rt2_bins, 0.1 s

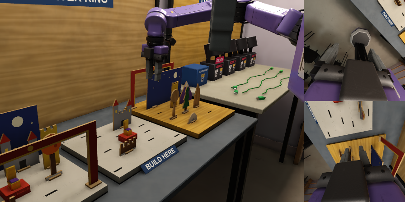R 567 -317 1037, 1 0 -100, 88 -48 1, 30. L 369 210 1241, 0 0 -100, 0 -100 0, 94. Base. Camera 395 660 1283, 17 -93 -33, -98 -19 4

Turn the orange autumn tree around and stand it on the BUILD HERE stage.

0 115 118 125 128 128 128 173 128 128 128 128 128 128 0 128 128 128
